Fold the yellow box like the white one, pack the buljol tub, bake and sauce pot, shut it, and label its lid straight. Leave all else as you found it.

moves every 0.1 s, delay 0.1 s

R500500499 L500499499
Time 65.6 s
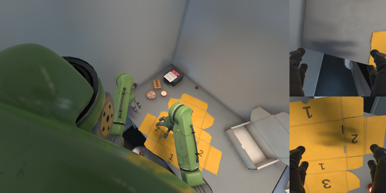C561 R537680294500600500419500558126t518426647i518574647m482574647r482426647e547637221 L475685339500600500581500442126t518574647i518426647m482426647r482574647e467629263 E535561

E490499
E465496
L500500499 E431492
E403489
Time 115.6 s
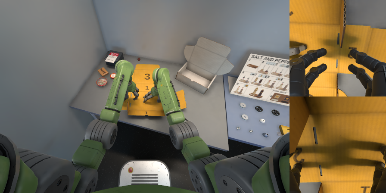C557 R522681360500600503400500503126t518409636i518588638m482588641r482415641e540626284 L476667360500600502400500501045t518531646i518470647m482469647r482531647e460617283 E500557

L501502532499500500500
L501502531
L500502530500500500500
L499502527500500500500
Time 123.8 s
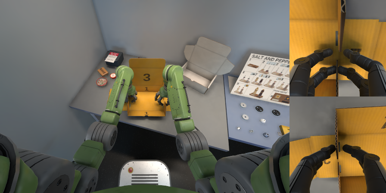C557 R533666347500600501400500504009t519491649i518515648m482555652r482459651e545623273 L476676359500600504400500503020t518518647i518482647m482493640r482506639e459621282 E500557

Ri500486493m500494499r500505498
Rt500506495i500484492m500494499r500505498
Rt500509493i500484492m500494499r500505498
Rt500512491i500484492m500493499r500504498
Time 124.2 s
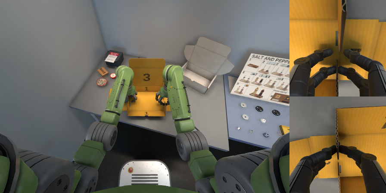C557 R533666347500600501400500504000t519493645i518508645m482547651r482465648e545623273 L476676359500600504400500503020t518518647i518482647m482493640r482506639e459621282 E500557

Rt499514492m500493499
R500501502t499517492m500493498
R499504507501498500500t499519493m500494498
R498506510
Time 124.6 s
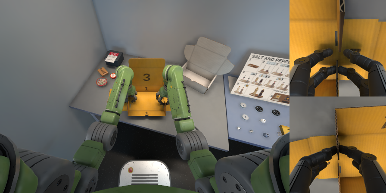C557 R533667348500600501400500503000t518495644i518508645m482539650r482469647e545623274 L476676359500600504400500503020t518518647i518482647m482493640r482506639e459621282 E500557

R499507511
R500508511501500500500
R500510510
R500511509502500500500 L500505498502500500500
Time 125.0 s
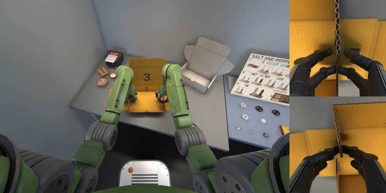C557 R533669353500600502400500502000t518498645i518511646m482536649r482469647e545623278 L476676359500600504400500503020t518518647i518482647m482493640r482506639e459621282 E500557

R501512508 L500506496510500500500
R501513507 L499506496512500500500
R500514506 L499505497507500500500
R500512505
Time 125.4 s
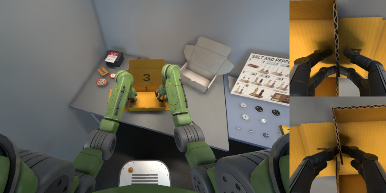C557 R533673357499600503400499502000t518499645i518512646m482536649r482469647e544624281 L476677359501599517400500504020t518518647i518482647m482493640r482507640e458625275 E500557

R500508502
hold
hold
Lt500493500i500506499
Lt500484497i500516493
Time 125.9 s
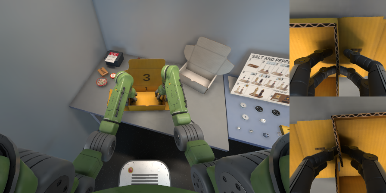C557 R533675358499600503400499502000t517498645i518512646m482536649r482469647e544625282 L476677359501598518400500503020t518518647i518482647m482493640r482507640e458626274 E500557

Li500516493
Li500516493
Lt500492497i500515492
Lt501488495
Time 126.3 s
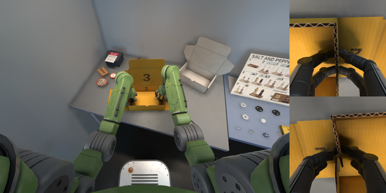C557 R533675358499600503400499502000t517498645i518512646m482536649r482469647e544625281 L476677359501598518400500503000t518507645i518492643m482493640r482507640e458626274 E500557

R500503499501500499500 Lt501484493
hold
L499503498
hold
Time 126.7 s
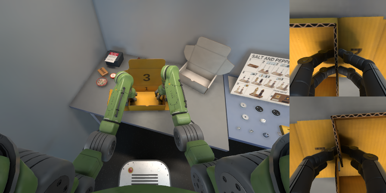C557 R533675359500600503400500502000t517498645i518512646m482536649r482469647e544625281 L476677359501598518400500503000t519505646i518491643m482493640r482507640e458626274 E500557

hold
hold
Rt501499500i500490496m500498499 L500506498501500500500
Rt501500500i500499500m500499500 L500509497503500500500
Rt500499500i500501500m500502500r500499500 L499511497504500500500
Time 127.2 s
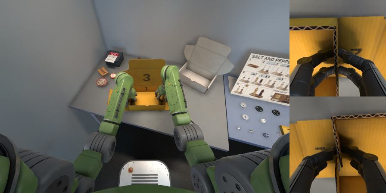C557 R533675359500600503400500502000t518497645i518511646m482535648r482469647e544625281 L476678359501598520400500504000t519504645i518491643m482493640r482507640e458626273 E500557

R500501498i500502500m500504500r500498500 L499514497504500500500t499497497
R500498498t500499499i500502500m500504500r500497500 L499517497505500500500t499496496
R500493500t500498500i500503500m500504500r500496500 L499519497504500501500t498496496
R500482502t500485500i500512500m500507499r500491500 L499519497502500501500t499496498
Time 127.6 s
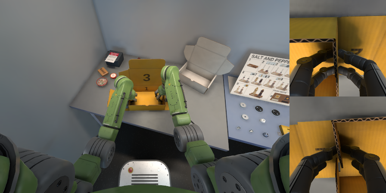C557 R533675359500600504400500502003t518496645i518514646m482538648r482467647e544625282 L476678360501596528400499504000t518505643i518492642m482493640r482507640e457629269 E500557

R501470502499499500500t500475501i500517500m500511499r500487500
R503460503498498500500t501476501i500516500
R507457504497498500500m500504499r500494500
R523472504t501494501m500499499r500499500
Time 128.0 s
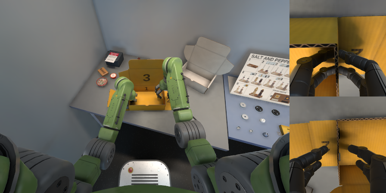C557 R534661359500600502400500500043t518471646i518530646m482548647r482455647e544620284 L476678360500596530400499504000t518506642i518492642m482493640r482507640e457629268 E500557

R539492503m500496499r500502500
R548505502499500500500m500496500r500504500
R548510502m500495500r500505500
R542510502m500495500r500505500
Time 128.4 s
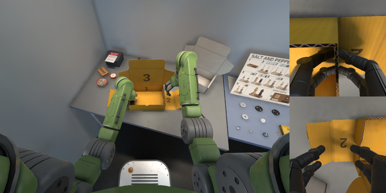C557 R551657360499600501400499499049t519467647i518533646m482545647r482457647e549616286 L476678360500596530400499504000t518506642i518492642m482493640r482507640e457629268 E500557

R534508501m500495500r500505500
R520505501m500495500r500505500
Rm500495500r500505500
Rm500495500r500505500
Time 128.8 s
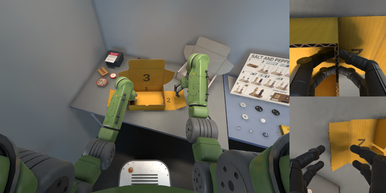C557 R563660360499600501400499499049t519467647i518533646m482539647r482462647e554617286 L475678360500596530400499504000t518506642i518492642m482493640r482507640e457629268 E500557

Rm500495500r500504500
hold
hold
R499501502
R499501503
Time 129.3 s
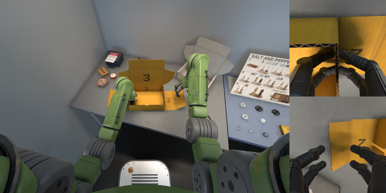C557 R563660360500600501400500499049t519467647i518533646m482534647r482466647e554617286 L476678360500596530400499504000t518506642i518492642m482493640r482507640e457629268 E500557

R499501503
hold
hold
R501507501t500502500i500499500m500499500r500501500
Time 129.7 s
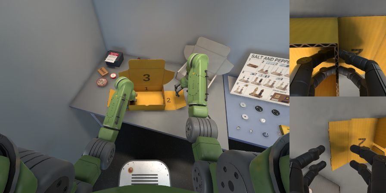C557 R563660360500600501400500499049t519467647i518533646m482533647r482467647e554617286 L476678360500596529400499504000t518506642i518492642m482493640r482507640e457629268 E500557

R503515501t500507500i500494500m500493500r500507500
R505522502t500513500i500488500m500488500r500512500
R506525502t500512500i500488500m500488500r500512500
R503523502t500506500i500490500m500493500r500506500
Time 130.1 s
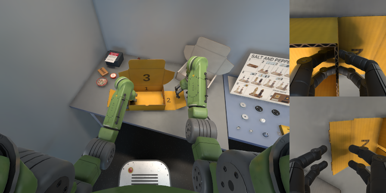C557 R564666361500600500400500499038t519474647i518528646m482528647r482472647e555619286 L476678360500596530400499504000t518506642i518492642m482493640r482507640e457629268 E500557

R498517501t500503500i500495500m500495500r500506500
R492506501t500504499i500498499m500496499r500504499
R487496500t500508497i500492497m500490497r500511497
R484492501t499500500i500499500m500498500r500501500
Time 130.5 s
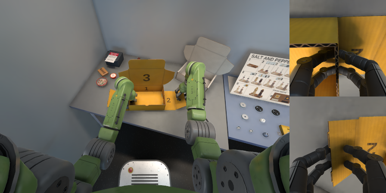C557 R564673361500600501400500499021t519482647i518519646m482520647r482481647e554622285 L475678360500596529400499504000t518506642i518492642m482493640r482507640e457629268 E500557

R482493501m500501501
R482496501t500496501
R482500500
R483503501
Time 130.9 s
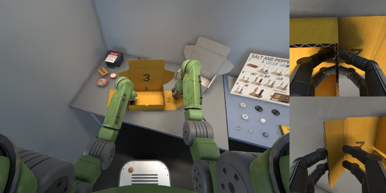C557 R557670361500600501400500499020t518481647i518517646m482517647r482482647e552622285 L475678360500596530400499504000t518506642i518492642m482493640r482507640e457629268 E500557

R487503501
R492502501t500501500r500502500
hold
Rt500502500r500503499
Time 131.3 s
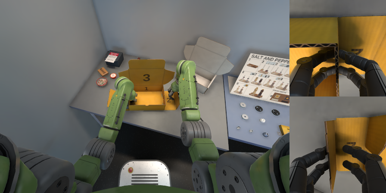C557 R552670361500600501400500499021t519480647i518517646m482518647r482480647e550622285 L475678360500596530400499504000t518506642i518492642m482493640r482507640e457629268 E500557

R499502501
Rt500501500i500498501m500497500
Ri500496501m500495500r500501500
R500502501m500495500
